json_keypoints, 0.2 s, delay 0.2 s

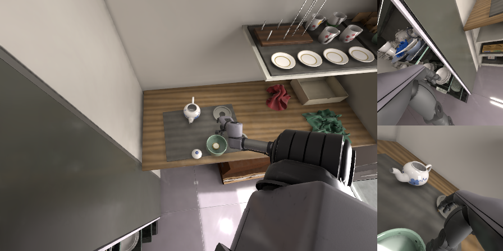R 230 -527 112, 0 0 -100, 57 -82 0, 77, tips 15 1 125, 25 93 126, 5 93 126, -11 40 66, -27 38 60. L 130 281 111, -9 0 -100, -100 0 9, 96, tips 15 12 123, 26 -105 124, 5 -106 125, -16 -106 122, -40 -102 103. Base. Head -60 63. Camera 192 -54 988, 23 -39 -89, -86 -51 0
{"right": {"points": [229.5, -527.1, 231.9, 202.2, -486.9, 112.0, 257.3, -566.4, 111.8], "thumb": [14.9, 1.2, 124.7], "index": [24.7, 93.1, 126.1], "middle": [5.0, 92.9, 125.7], "ring": [-11.3, 40.0, 65.7], "little": [-27.0, 37.6, 59.6]}, "left": {"points": [140.2, 280.8, 230.2, 71.9, 280.7, 115.8, 187.4, 280.5, 105.6], "thumb": [15.0, 12.0, 123.1], "index": [25.9, -105.5, 124.4], "middle": [5.0, -106.2, 125.3], "ring": [-16.1, -106.3, 121.7], "little": [-39.7, -102.0, 103.2]}, "base": [0.0, 0.0, 0.000], "head": [-1.040, 1.103]}

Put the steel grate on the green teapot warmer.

{"right": {"points": [254.4, -621.8, 218.1, 236.5, -576.7, 98.0, 273.1, -667.0, 98.2], "thumb": [14.9, 0.5, 124.6], "index": [24.8, 93.6, 126.0], "middle": [5.0, 93.4, 125.7], "ring": [-11.5, 40.1, 65.5], "little": [-27.1, 37.6, 59.0]}, "left": {"points": [140.4, 280.5, 230.2, 72.1, 280.5, 115.7, 187.6, 280.4, 105.5]}, "base": [-0.1, -0.1, 0.000], "head": [-1.037, 1.103]}
